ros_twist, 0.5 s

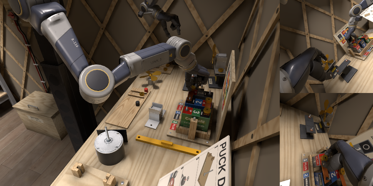R 520 66 131, -1 0 -100, 61 79 -1, 9, tips 14 31 124, 16 64 125, 6 44 68, -10 40 60, -21 40 54. L 364 346 260, 48 -21 -85, -78 35 -52, 31, tips 15 -15 125, 15 -78 125, 6 -43 74, -10 -41 66, -22 -39 59. Base. Camera 579 -625 574, -34 75 -57, 92 38 -5

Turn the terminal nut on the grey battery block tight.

right_twist: {linear: {x: -0.002, y: -0.001, z: 0.000}, angular: {x: -0.02, y: 0.00, z: -1.94}}
right_gripper: {position: 0.000}
right_thumb: {thumb_x: 0.000, thumb_y: 0.000, thumb_z: 0.000}
right_index: {index_x: 0.000, index_y: 0.000, index_z: 0.000}
right_middle: {middle_x: 0.000, middle_y: 0.000, middle_z: -0.007}
right_ring: {ring_x: 0.000, ring_y: 0.002, ring_z: -0.003}
right_little: {little_x: -0.001, little_y: 0.003, little_z: -0.005}
left_twist: {linear: {x: 0.000, y: 0.000, z: 0.000}, angular: {x: 0.00, y: 0.00, z: 0.00}}
left_gripper: {position: 0.030}
left_thumb: {thumb_x: 0.000, thumb_y: 0.000, thumb_z: 0.000}
left_index: {index_x: 0.000, index_y: 0.000, index_z: 0.000}
left_middle: {middle_x: 0.000, middle_y: 0.000, middle_z: 0.000}
left_ring: {ring_x: 0.000, ring_y: 0.000, ring_z: 0.000}
left_little: {little_x: 0.000, little_y: 0.000, little_z: 0.000}
cmd_vel: {linear: {x: 0.000, y: 0.000}, angular: {z: 0.000}}
